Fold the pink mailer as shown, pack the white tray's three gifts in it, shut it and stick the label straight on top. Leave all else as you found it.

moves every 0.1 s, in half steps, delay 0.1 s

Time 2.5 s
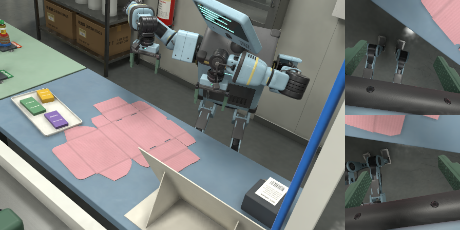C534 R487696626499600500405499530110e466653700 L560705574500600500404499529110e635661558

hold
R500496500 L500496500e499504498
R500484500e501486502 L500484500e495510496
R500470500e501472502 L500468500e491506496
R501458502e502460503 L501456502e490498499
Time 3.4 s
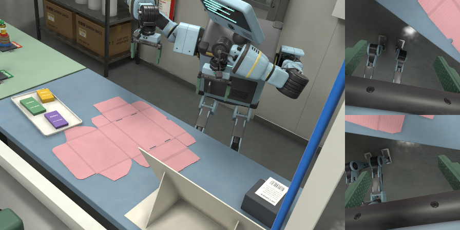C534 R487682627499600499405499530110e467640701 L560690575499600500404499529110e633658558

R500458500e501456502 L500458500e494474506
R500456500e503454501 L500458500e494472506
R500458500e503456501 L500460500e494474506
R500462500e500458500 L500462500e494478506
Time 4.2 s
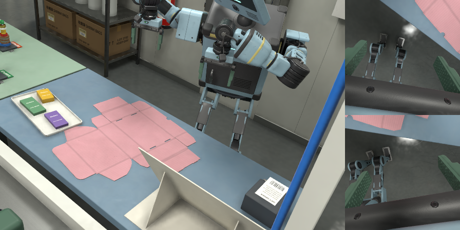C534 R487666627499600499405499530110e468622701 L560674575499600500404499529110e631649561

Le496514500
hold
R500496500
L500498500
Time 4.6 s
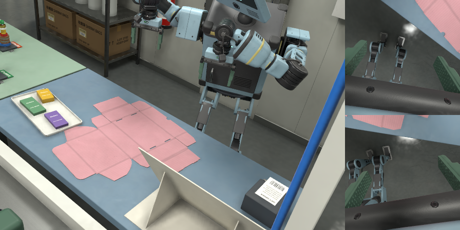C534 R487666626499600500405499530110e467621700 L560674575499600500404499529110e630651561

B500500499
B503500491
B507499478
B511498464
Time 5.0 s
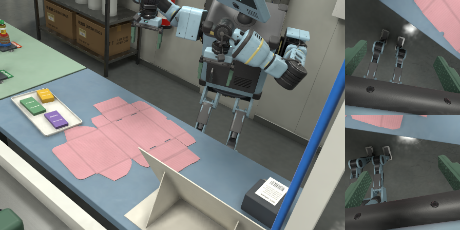C534 R485666629499600500405499533110e468621703 L556674575499600500405499532110e626651559

B515498451
B518498440
B520497434
B521497430
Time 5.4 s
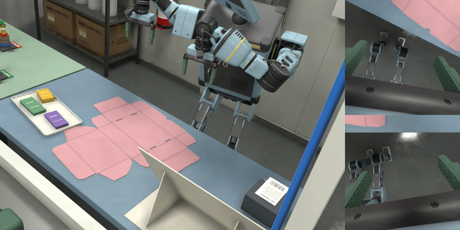C534 R476666643499600500412499548110e471621719 L537674577499600501412499548110e603651550

B522496428
B521496430
B519497436
B516498445
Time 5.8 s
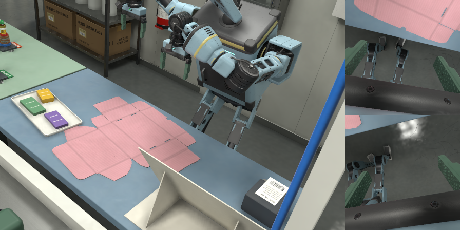C534 R468666660499600500423500564110e477621734 L515675584500600501423499564110e579650545

B513498457
B509499470
B505500483
hold
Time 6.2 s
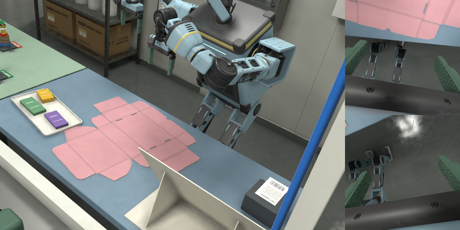C534 R465666672499600500431500573110e484621745 L503675590500600501431499572110e559650544

hold
hold
hold
hold
hold
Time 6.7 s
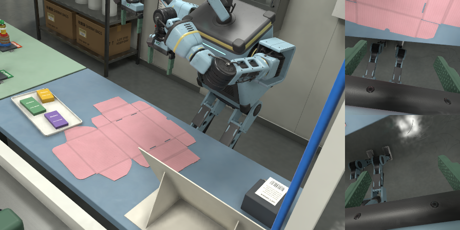C534 R465666672499600500432499573110e485621746 L503674591500600501431499573110e558650544

R497500499497502499500
R493502499496502498500
R487506501494504497500
R481508499490506494500
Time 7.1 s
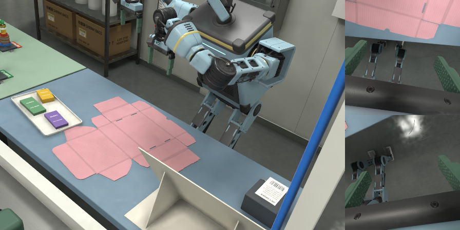C534 R464666672500600498433502574110e485622746 L503674590500600501431499573110e558650544

R476510498487508494500
R470514496486510492500
R468518495483512491500
R466524492482512489500e480560509
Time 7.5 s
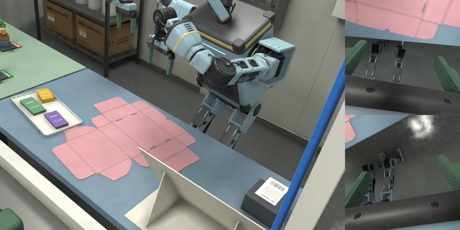C534 R457670671506599486439515578110e482632749 L503674590500600501431499573110e558650544

R463530487481510488500e473568501
R460536482480510486500e473570497
R458542475479510484500e471574489
R459548468481510483500e467578482
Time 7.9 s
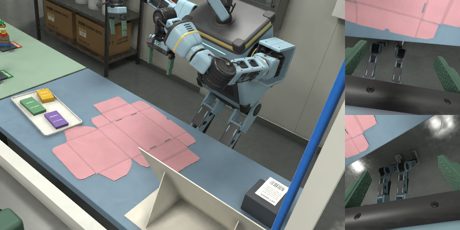C534 R449677667516594470448533579110e476647748 L503674590500600501431499573110e558650544

R462554457483508482500
R465558446486504483500e462574462
R472562435487502482500e459570448
R477562423490500483500e461568439
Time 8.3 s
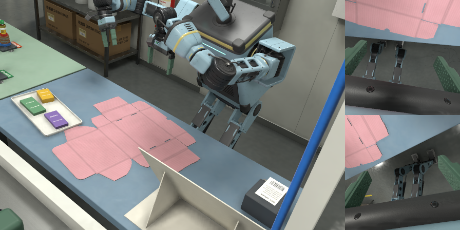C534 R441690656527587459457549576110e467664740 L503674591500600501431499573110e558650544

R485564412494498485500e461562428
R492562405496494489500e461548419
R502558398500492491500e463540411
R509552394503490494500e466530404
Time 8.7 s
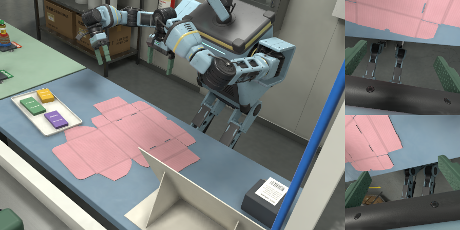C534 R439704636538582458459556572110e459676722 L503675590500600501431499573110e558651544

R516546390505488497500e471522397
R521544391507486501500e476508396
R523538395507486505500e480496396
R524530401510486510500e487490397
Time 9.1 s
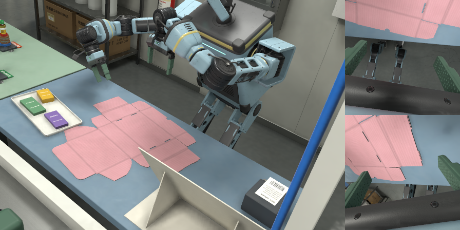C534 R443713612542584467452552571110e453678698 L503674590500600501431499573110e558650544

R525522406512484514500e494484396
R524518413512486516500e498476400
R518514423513488518500e504470410
R516506431512488521500e507464415
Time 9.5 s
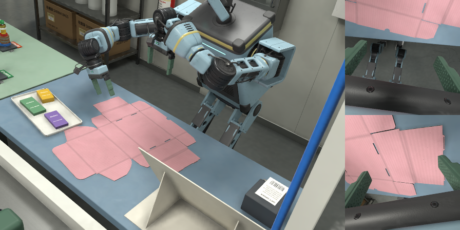C534 R448717592535591480440539569110e453673676 L503674590500600501431499573110e558650544

R513502438510488522500e511464422
R508498445510490522500e515464429
R504494454508492523500e516468438
R501492461507492521500e516468447
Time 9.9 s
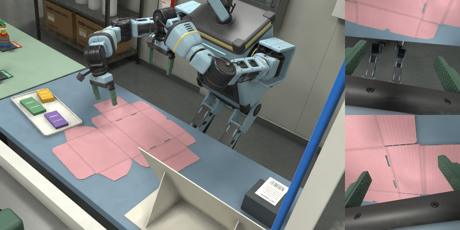C534 R450717580521597490429523567110e456665661 L503674590500600501431499573110e558650544

R499490466506492519500e516470456
R498490471505494518500e516474463
R497490479503496514500e513478470
R498492485503498510500
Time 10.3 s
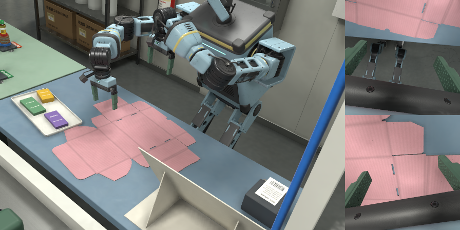C534 R449715574509599495424510564110e459660652 L503674590500600501431499573110e558650544

R499494489502498508500
hold
hold
R498500501
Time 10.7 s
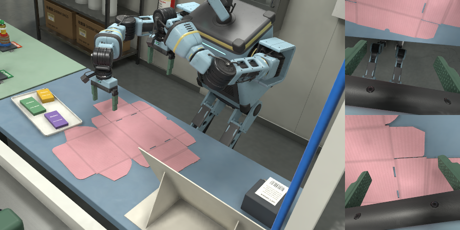C534 R449714572505600496423507563110e460659650 L503674590500600501431499573110e558650544

hold
hold
R502504499500500500495 L506512469502502512497e537498460
R503510501500500500490 L512526440506506527500e577498424
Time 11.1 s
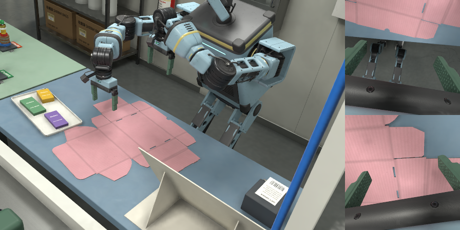C534 R449714572505600496423507563110e460659650 L503675590498600501432498573110e558650544

R503514498 L518532418507508533500e602498412
R503514498 L518530418506508535500e607518421
R500516500 L515528420507508537500e605544434
R498516501 L511528422507508537500e603566446
